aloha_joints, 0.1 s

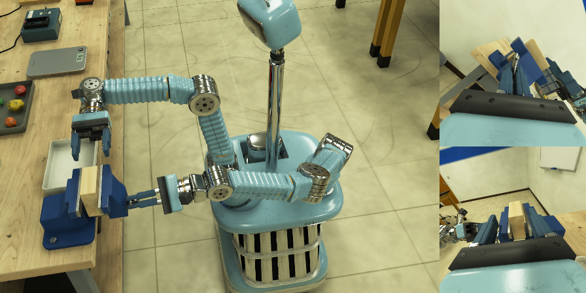R joints 92 -18 2 84 86 90 95, 291 -566 1067, 100 0 -9, 0 -100 0, 67. L joints -35 74 80 50 -72 23 -139, 398 -478 977, 10 -100 0, -74 -7 67, 10. Torso joints 246. Camera 1132 -323 1861, -71 7 -70, 15 99 -4
[-0.609, 1.289, 1.404, 0.881, -1.264, 0.398, -2.426, 0.10, 1.605, -0.316, 0.040, 1.459, 1.492, 1.569, 1.650, 0.71, 0.246]

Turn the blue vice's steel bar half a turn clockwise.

[-0.617, 1.296, 1.432, 0.869, -1.269, 0.423, -2.604, 0.00, 1.605, -0.315, 0.041, 1.459, 1.492, 1.568, 1.650, 0.71, 0.246]
